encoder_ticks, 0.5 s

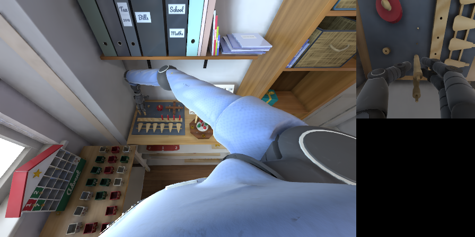R joints 76 -1 -111 31 -67 10 -29, 974 -23 108, -1 0 -100, -91 41 1, 22, tips 0 -23 177, 15 22 178, -15 21 178. Torso joints 933. Base. Head -23 53. Camera 128 -33 980, 55 -23 -80, -39 -92 0
2911,2039,786,2404,1283,2161,1719,22,0,-23,177,15,22,178,-15,21,178,933,0,0,2048,1785,2652

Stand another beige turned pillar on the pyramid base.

2911,2039,786,2405,1283,2160,1719,5,0,-13,177,15,15,178,-15,11,178,933,0,0,2048,1787,2651
